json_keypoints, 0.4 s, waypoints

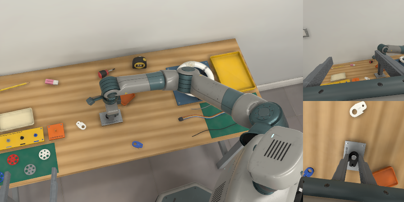R 648 -183 841, -1 0 -100, 65 -76 -1, 29. L 672 256 1233, 51 -85 -14, -85 -52 9, 128. Camera 321 379 2284, 12 -44 -89, -89 -44 10
{"right": {"points": [648.5, -184.1, 961.1, 631.6, -165.0, 841.3, 663.6, -202.0, 840.9]}, "left": {"points": [610.8, 358.0, 1249.3, 608.8, 217.4, 1239.4, 734.5, 294.4, 1226.5]}}

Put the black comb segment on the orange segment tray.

{"right": {"points": [648.0, -185.7, 997.4, 641.2, -178.2, 877.4, 654.4, -193.2, 877.4]}, "left": {"points": [610.9, 358.1, 1249.1, 609.0, 217.5, 1239.0, 734.7, 294.6, 1226.4]}}
